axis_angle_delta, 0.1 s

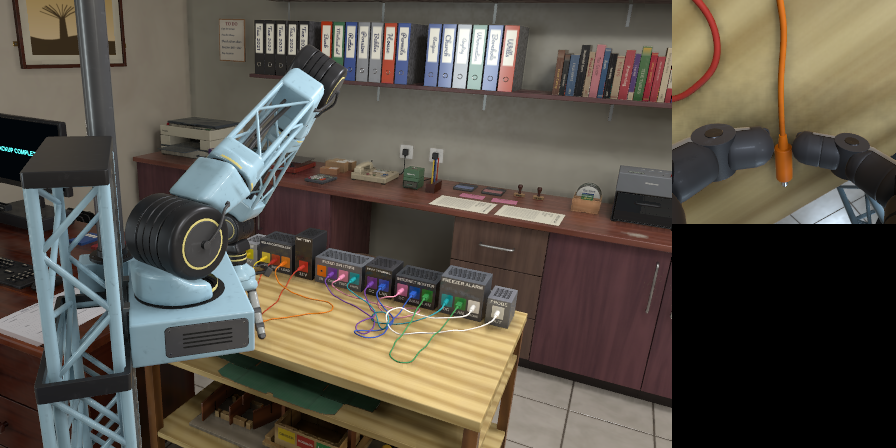R 240 419 812, 1 -9 -100, 7 -99 9, 11, tips 0 -19 157, 30 122 160, 0 16 159, -30 124 158. Base. Camera -5 -985 1565, 33 89 -31, 94 -34 4

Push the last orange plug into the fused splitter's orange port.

position: 0.1 0.0 -1.0; rotation: 0.37 -0.90 -0.25 0.2; gripper: 1.3; thumb: 0.0 0.0 0.1; index: 0.0 0.4 -0.4; middle: 0.0 0.1 0.1; ring: 0.0 0.1 0.0
base: 0.0 0.0 0.0
